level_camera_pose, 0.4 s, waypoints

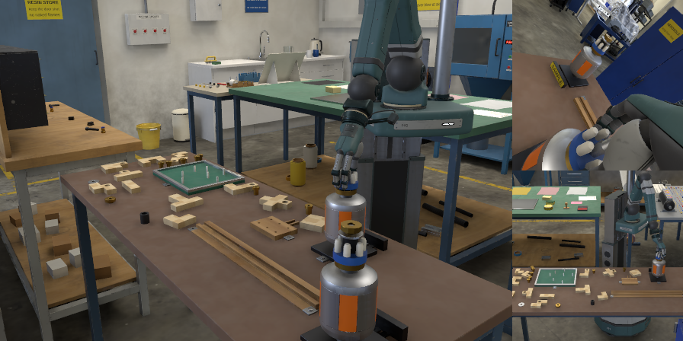R 215 373 1121, -4 100 1, -51 -1 -86, 51, tips 14 11 124, 21 78 125, 4 78 125. Base. Camera 569, -1 29 96, 100 2 0
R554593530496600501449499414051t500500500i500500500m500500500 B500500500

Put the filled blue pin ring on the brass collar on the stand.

R554594530496600501449499414054t500498500i500502500m500502500
